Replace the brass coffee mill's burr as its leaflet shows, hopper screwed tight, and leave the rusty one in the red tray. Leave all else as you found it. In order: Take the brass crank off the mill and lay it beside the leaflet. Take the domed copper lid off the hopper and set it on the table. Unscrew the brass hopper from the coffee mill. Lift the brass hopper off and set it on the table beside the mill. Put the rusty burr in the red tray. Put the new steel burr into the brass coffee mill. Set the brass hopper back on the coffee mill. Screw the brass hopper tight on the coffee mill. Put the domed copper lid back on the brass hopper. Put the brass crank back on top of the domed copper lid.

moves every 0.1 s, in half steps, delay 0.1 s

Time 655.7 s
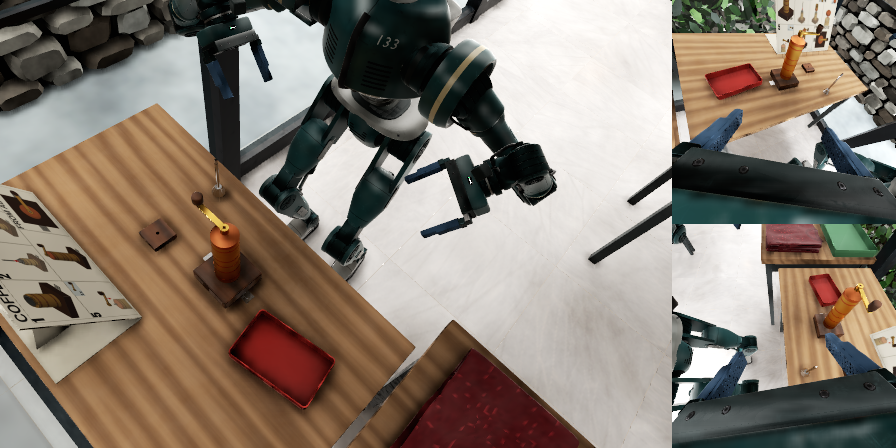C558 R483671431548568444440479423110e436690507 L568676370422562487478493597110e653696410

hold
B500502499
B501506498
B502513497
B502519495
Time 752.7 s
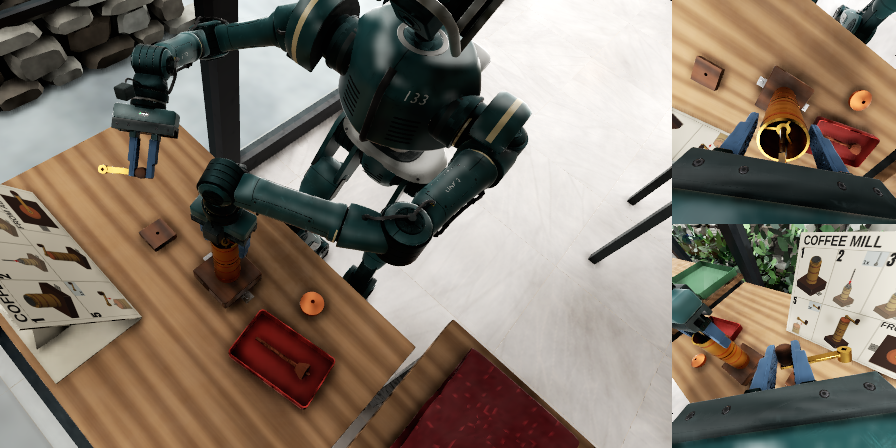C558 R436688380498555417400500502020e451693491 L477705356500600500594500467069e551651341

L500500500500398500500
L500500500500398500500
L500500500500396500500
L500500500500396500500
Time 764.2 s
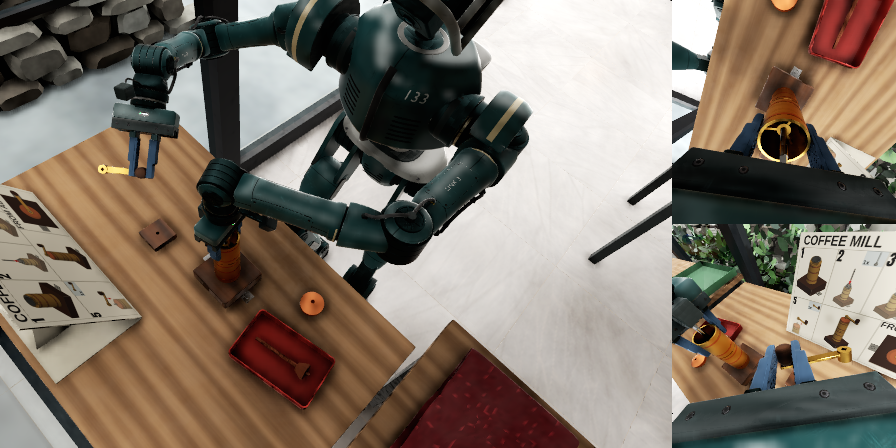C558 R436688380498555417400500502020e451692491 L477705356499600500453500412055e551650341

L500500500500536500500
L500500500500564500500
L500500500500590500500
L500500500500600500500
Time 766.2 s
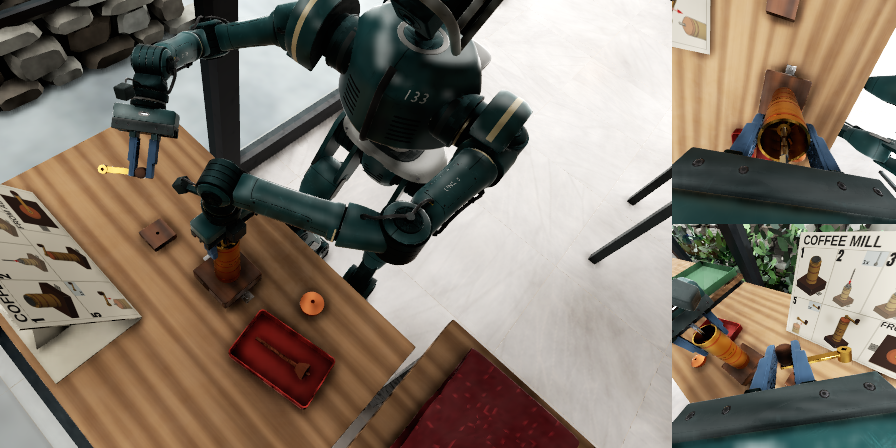C558 R436688380498555417400500502020e451692491 L477706356500600500572500569055e551651341

L501498499500604500500
L501498499500602500500
L501498499500602500500
L501498499500602500500
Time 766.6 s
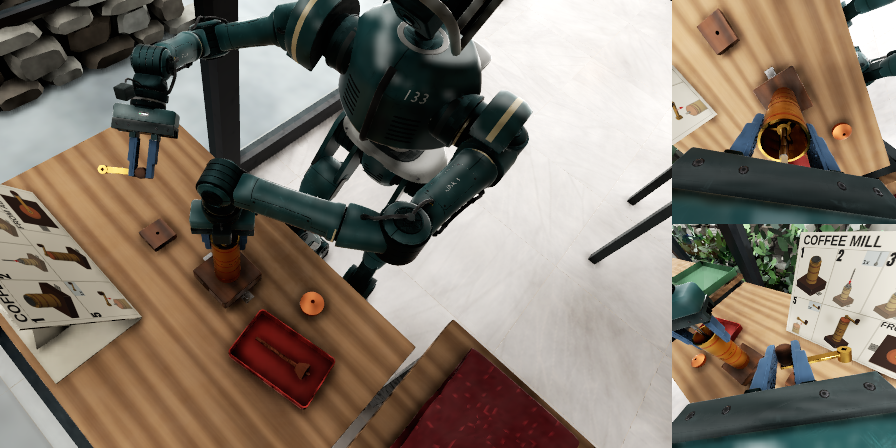C558 R436688380498555417400500502020e451692491 L477706356500600500600500496055e551651341

L500498500500602500500
L500498500500604500500
L500498500500604500500
L500498500500602500500
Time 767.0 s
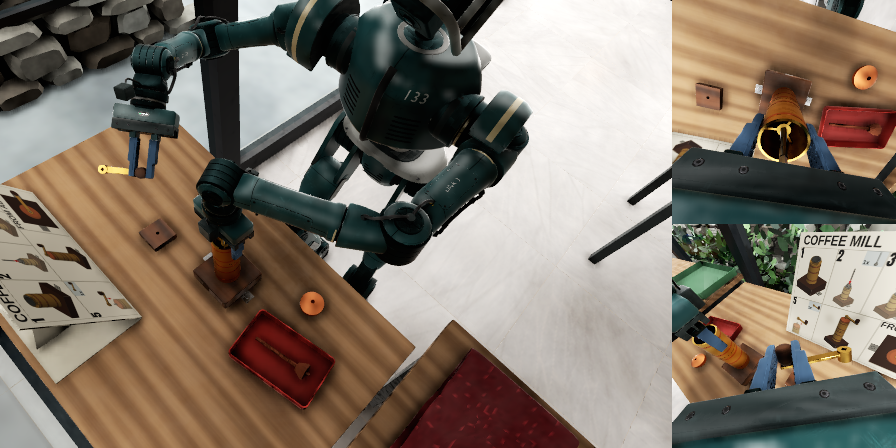C558 R436688380498555417400500502020e451692491 L477706356500600500567500426055e551651341

L500498500500598500500
L500498500500572500500
L500500500500542500500
L500500500500520500500
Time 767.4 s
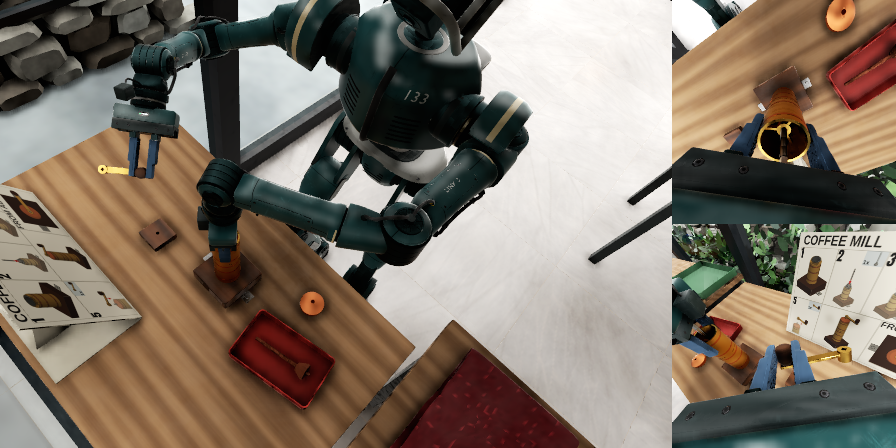C558 R436688380498555417400500502020e451692491 L477706356500600500505500400055e551651341

hold
hold
L500500500500500500514
hold
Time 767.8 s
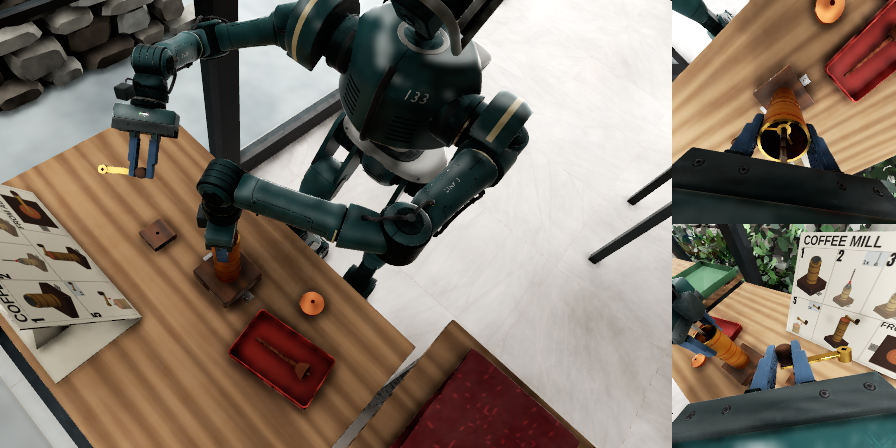C558 R436688380498555417400500502020e451692491 L477706356499600500496500400055e551651341

hold
hold
L500500500500498500500
L500500500500484500500
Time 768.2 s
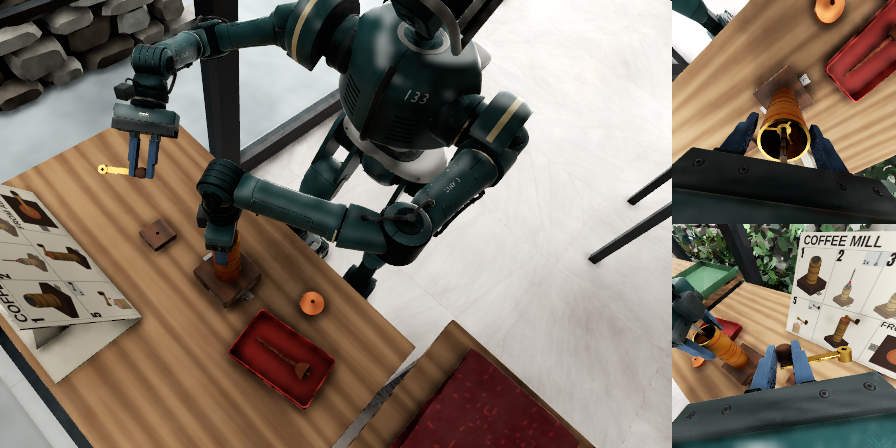C558 R436688380498555417400500502020e451692491 L477706356499600500496500400069e551651341

L500500500500464500500
L500500500500434500500
L500500500500410500500
L500500500500400500500
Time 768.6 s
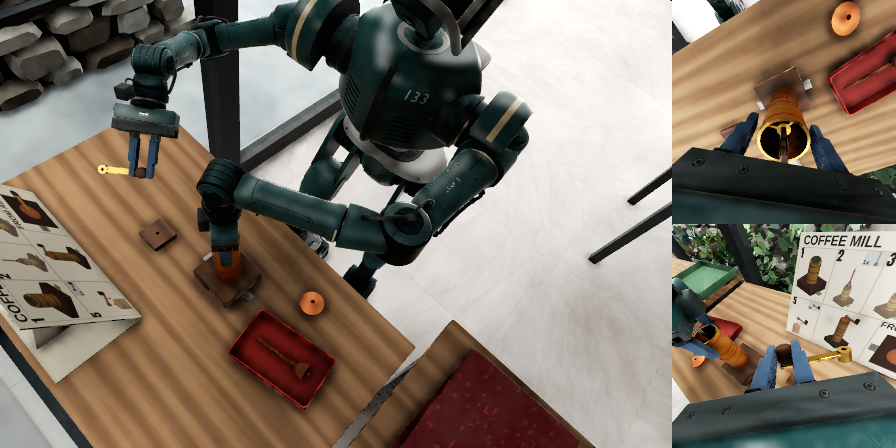C558 R436688380498555417400500502020e451692491 L477706356500600500525500403069e551651341

L500500500500398500500
L500500500500396500500
L500500500500396500500
L500500500500398500500
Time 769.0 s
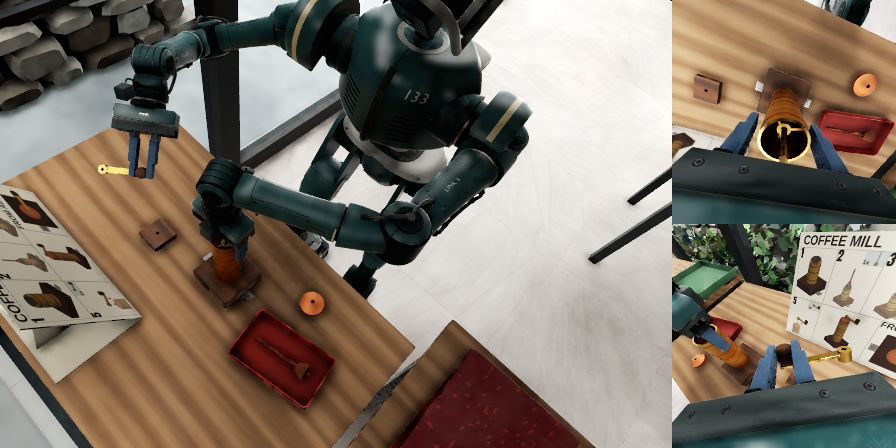C558 R436688380498555417400500502020e451692491 L477706356500600500586500449069e551651341

L500500500500396500500
L500498500501396501500
L500498500501398501500
L501500499500398500500
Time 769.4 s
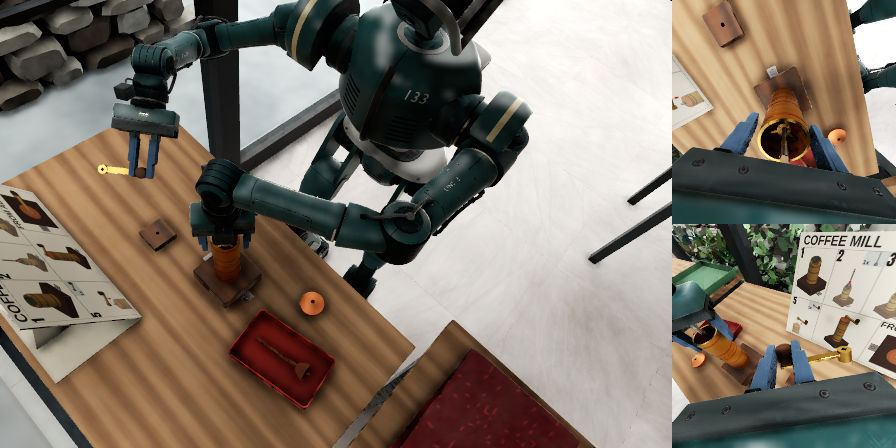C558 R436688380498555417400500502020e451692491 L477706356500600501597500526069e551651341

L500500500499396499500
L500500500500398500500
L500500500500398500500
L500500500500396500500
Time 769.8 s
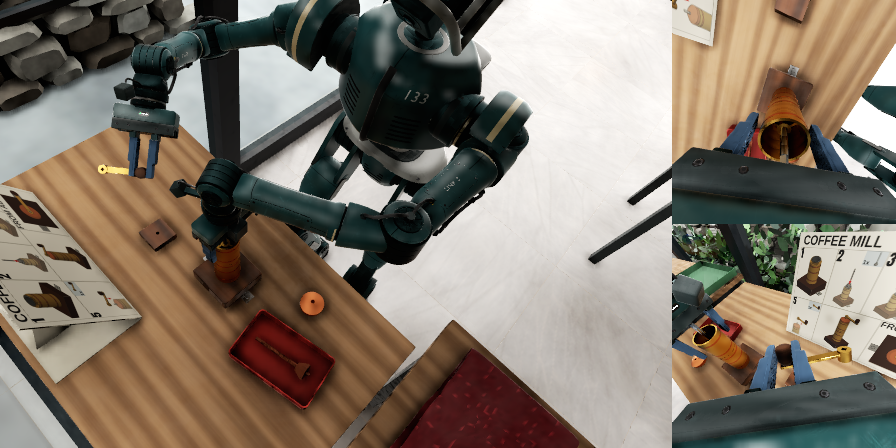C558 R436688380498555417400500502020e451692491 L477706356500600501550500587069e551651341

L500500500500396500500
L500500500500398500500
L500500500500398500500
L500500500500398500500
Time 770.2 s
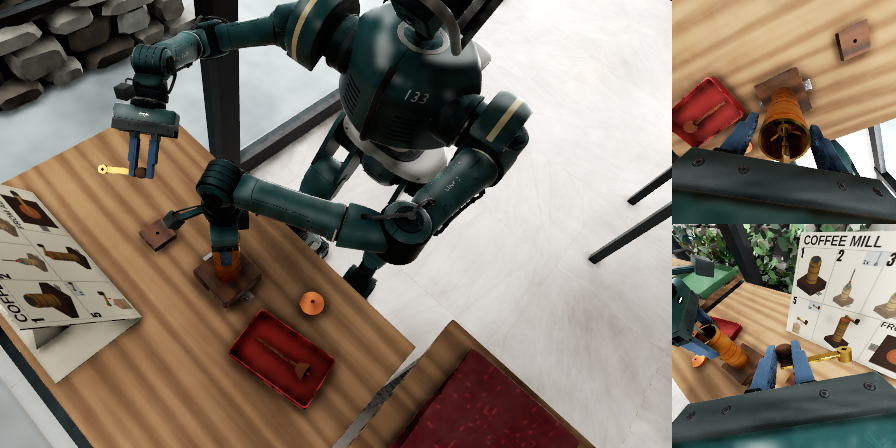C558 R436688380498555417400500502020e451692491 L477706356500600501473499596069e551651341

L500500500500396500500
L500500500500396500500
L500500500500398500500
L500500500500398500500
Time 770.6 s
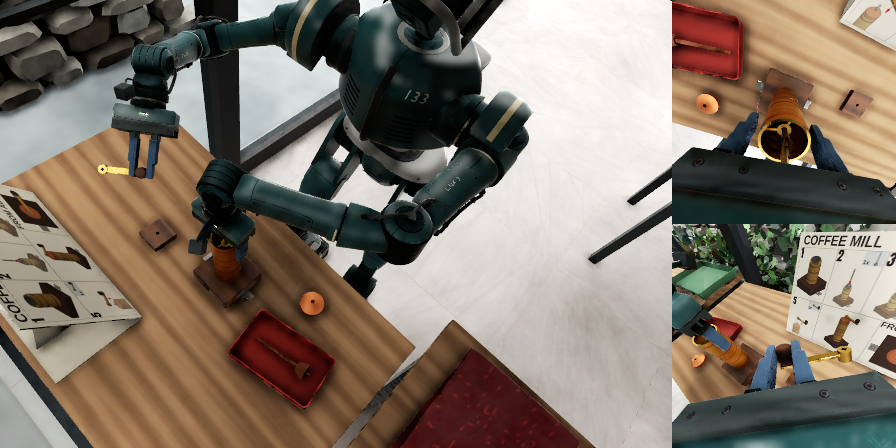C558 R436688380498555417400500502020e451692491 L477706356500600501412499548069e551650341

L500500500500396500500
L500500500500396500500
L500500500500398500500
L500500500500398500500
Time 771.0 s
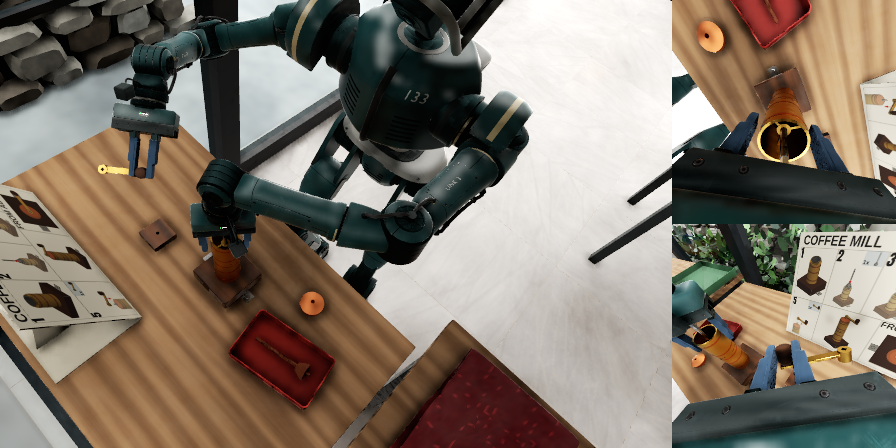C558 R436688380498555417400500502020e451692491 L477706356499600500404499471069e551650341

L500500500500402500500
L501500501500428500500
L501500501500458500500
L500500500500480500500
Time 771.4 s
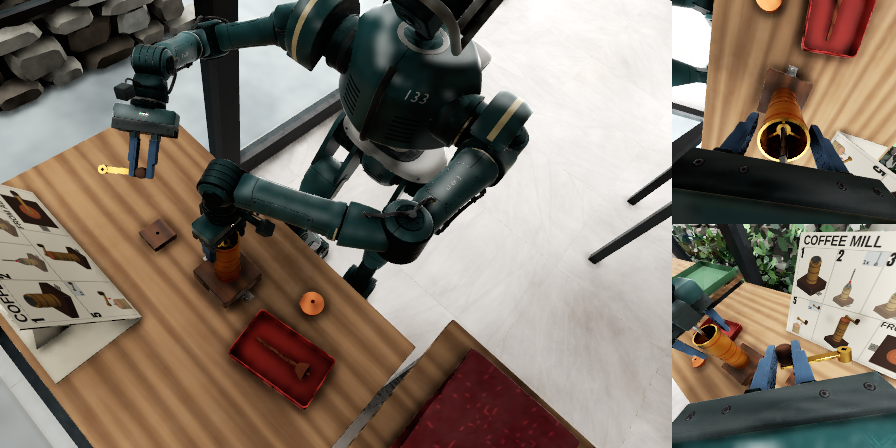C558 R436688380498555417400500502020e451692491 L477706356499600500445500417069e551649341

hold
hold
L500500500500500500460
L500500500500500500460
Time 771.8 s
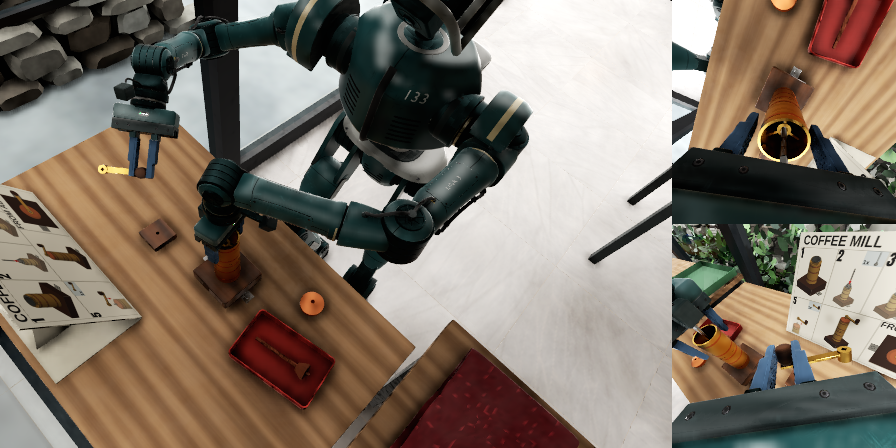C558 R436688380498555417400500502020e451692491 L477706356499600500452500412069e551649341

L500500500500500500460
L500500500500502500460
L500500500500500500490
L500500500500500500490
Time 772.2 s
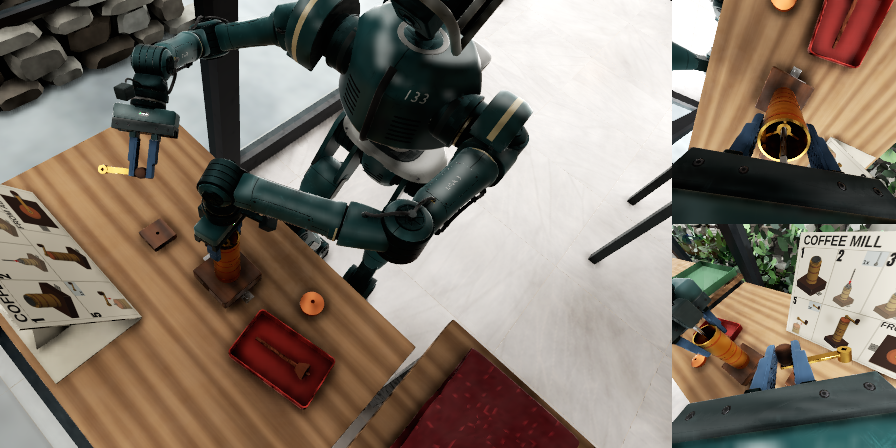C558 R436688380498555417400500502020e451692491 L477706356499600500452500412055e551649341

L500500500500504500490
L500500500500516500500
L500500500500536500500
L500500500500566500500
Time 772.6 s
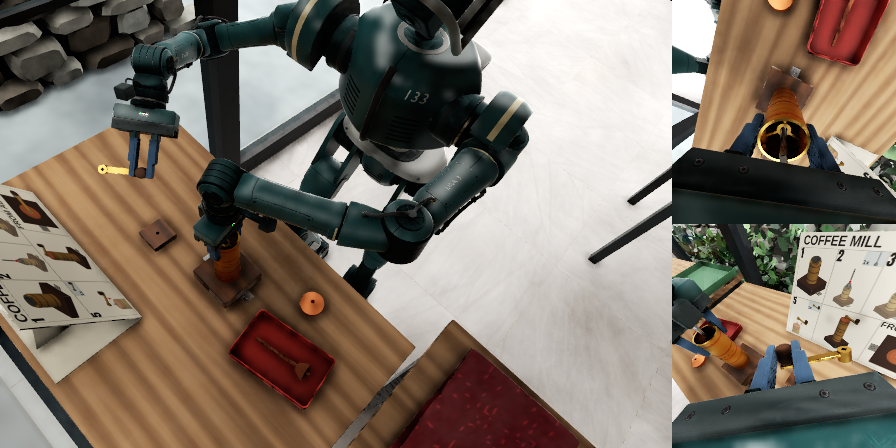C558 R436688380498555417400500502020e451692491 L477706356499600500448500415055e551649341

L500500500500592500500
L500500500500604500500
L500500500499608499500
L500500500499608499500
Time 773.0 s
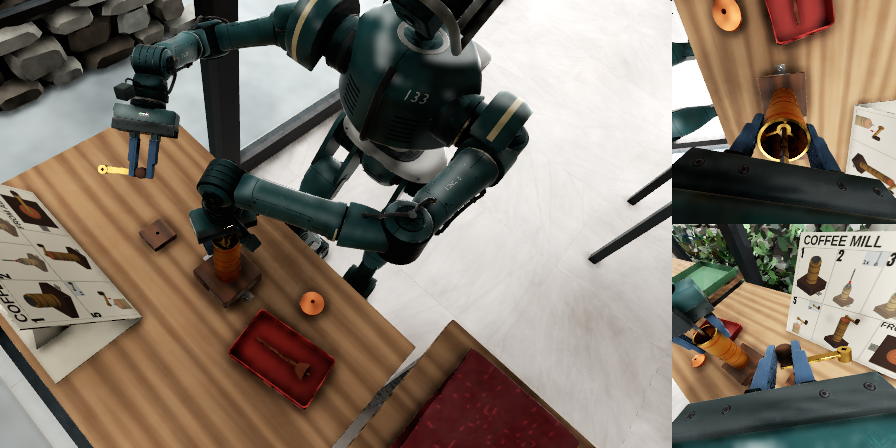C558 R436688380498555417400500502020e451692491 L477706356499600500407499463055e551650341

L500500500499608499500
L500500500499606499500
L500500500499606499500
L500500500499608499500
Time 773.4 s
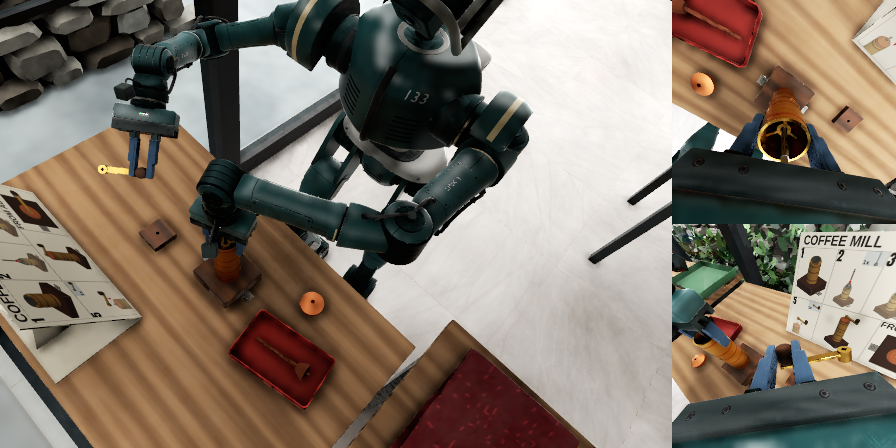C558 R436688380498555417400500502020e451692491 L477706356499600501410499543055e551650341

L501500499499606499500
L501500499499606499500
L501500499499608499500
L501500499499608501500
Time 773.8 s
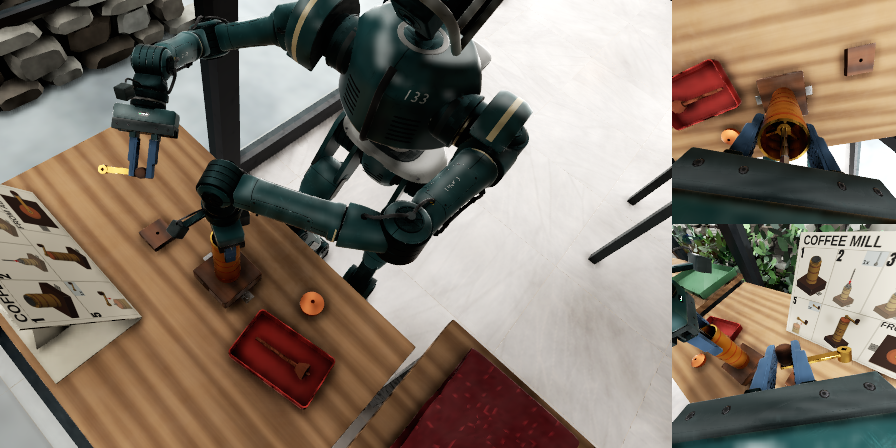C558 R436688380498555417400500502020e451692491 L477706356500600501470499595055e551651341

L501500499499602501500
L501500499499578501500
L501500499499552501500
L500500500500544500500
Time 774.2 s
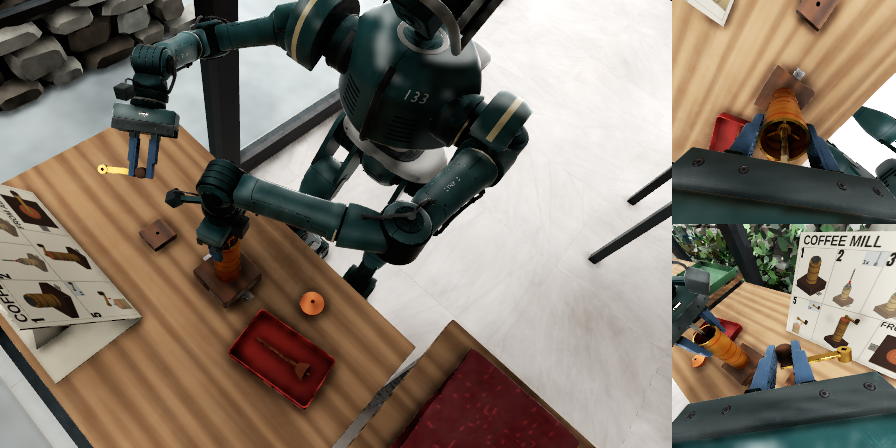C558 R436688380498555417400500502020e451692491 L477706356500600501540500592055e551651341

L500500500499542499500
L500500500499542499500
L500500500500538500500
L500500500500526500500
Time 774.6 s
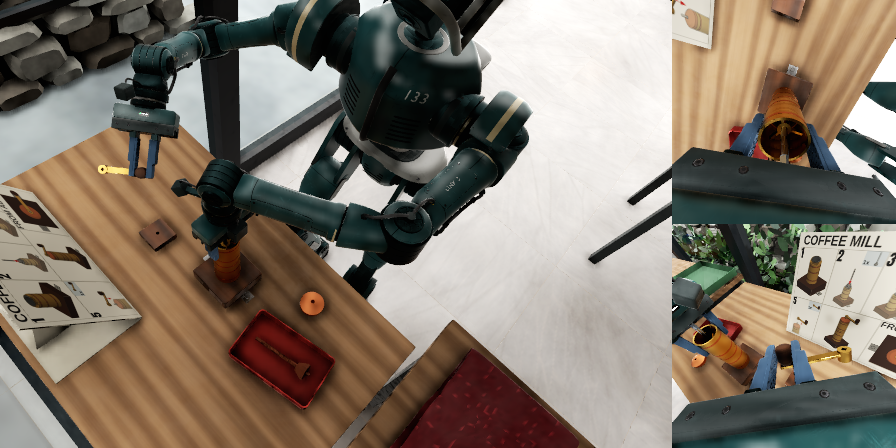C558 R436688380498555417400500502020e451692491 L477706356500600500563500577055e551651341

hold
hold
L500500500500506500524
hold
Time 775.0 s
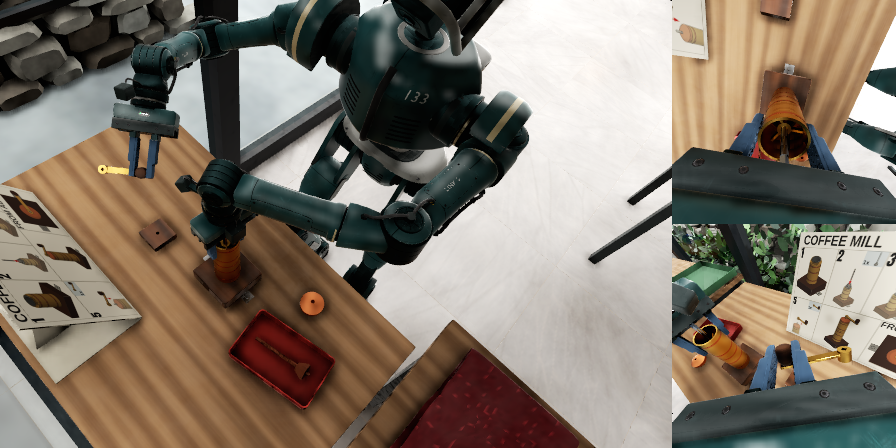C558 R436688380498555417400500502020e451692491 L477706356500600500570500571056e551651341

hold
L500500500
hold
hold
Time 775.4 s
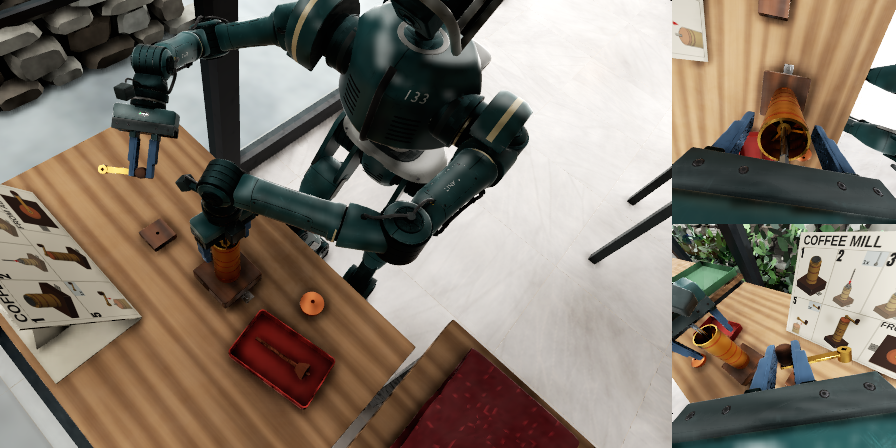C558 R436688380498555417400500502020e451692491 L477706356500600500572500569080e551651341

L500498500
L500488500
L500472500
L500454500
L501446499
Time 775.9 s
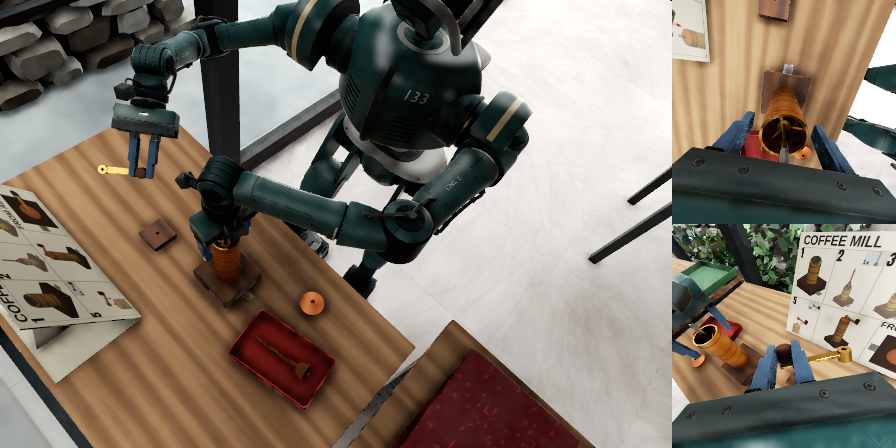C558 R436688380498555417400500502020e451692491 L477703356500600500572500569080e551649341

L507452496501496504500
L514470492504494507505
L532492484504492510500
L547512478507488513500
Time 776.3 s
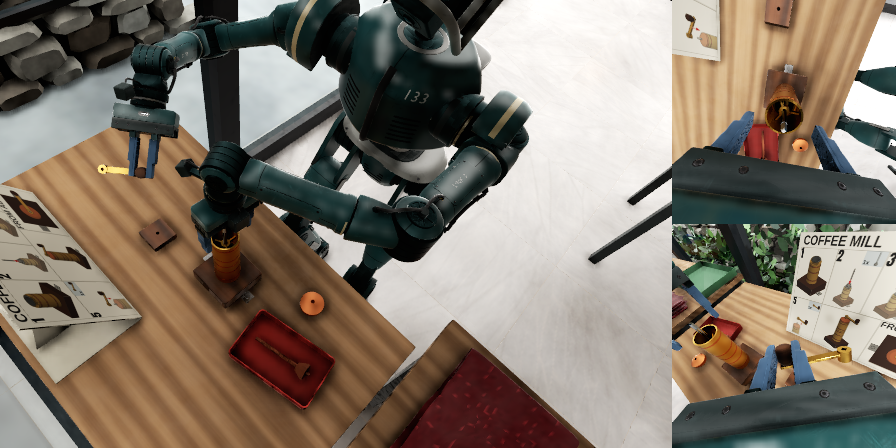C558 R436688380498555417400500502020e451692491 L479693355497600502571501571085e554645339

L563530474509482519500
L569542474511478523500
L569546477512478524500
L563544482512478524500
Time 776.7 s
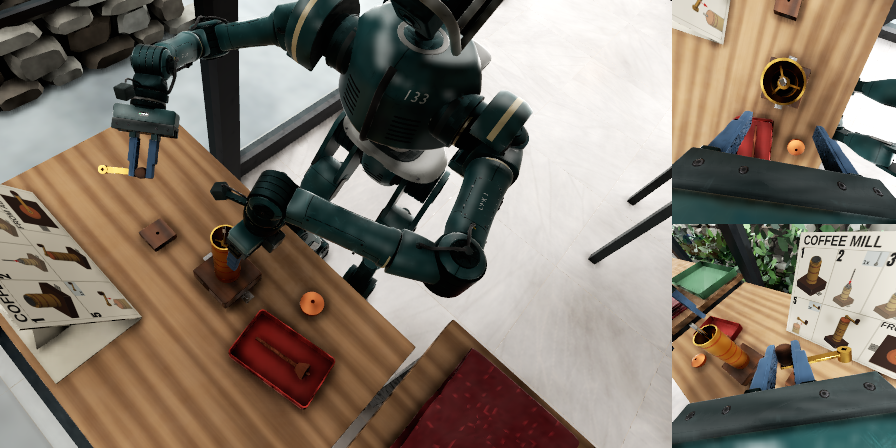C558 R436688380498555417400500502020e451692491 L492699349482598506560506580085e573650326

L556538486512478524500
L554536488513478526500
L553536489513478526500
L551534490512478524500
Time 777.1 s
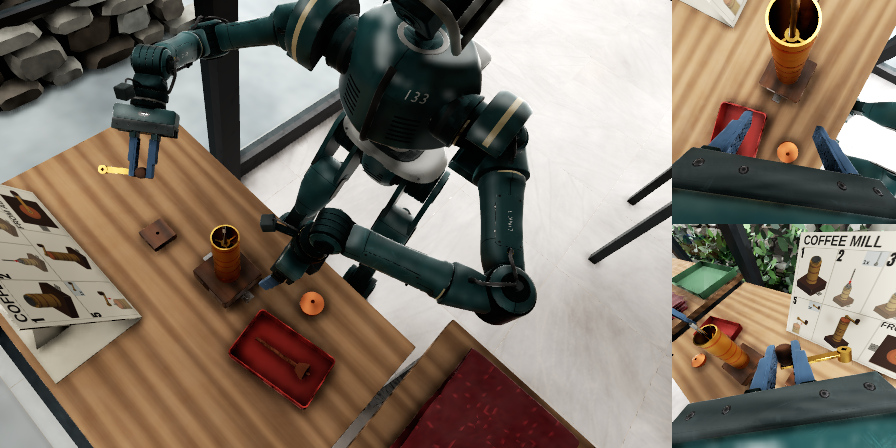C558 R436688380498555417400500502020e451692491 L505708345462592509544509589085e598660320

L551534490512476524500
L554536491512476524500
L560540494512478524500
L564542495512478527500
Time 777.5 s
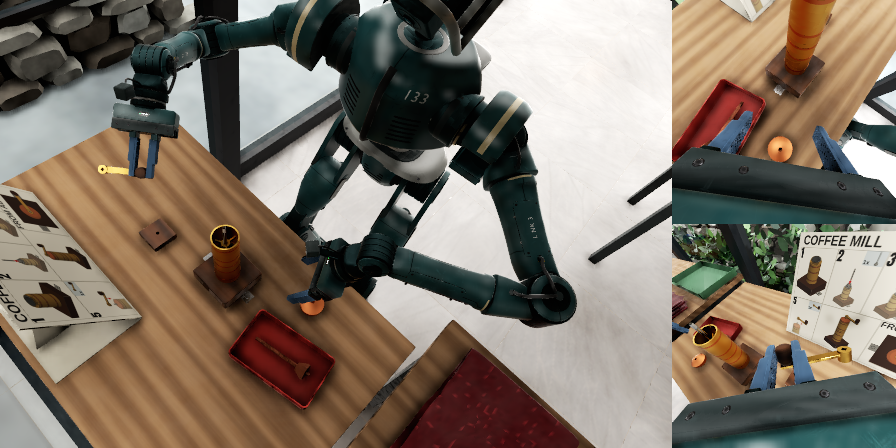C558 R436688380498555417400500502020e451692491 L517716343443582508525508597085e621667323

L567548495510478526500
L565552499511480523500
L547548503509484519500
L524542502507488513500
